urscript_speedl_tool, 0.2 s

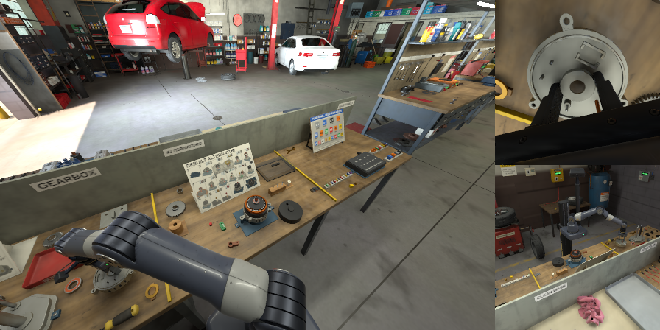R -540 740 252, 1 100 0, -96 1 29, 46. Base. Camera 820, 0 63 78, 100 0 0

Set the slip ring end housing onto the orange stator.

speedl(in_tool([-0.121, -0.098, -0.137, 0.00, 0.00, 0.00]), a=5)
rq_move(172)
set_base([0.000, 0.000, 0.00])
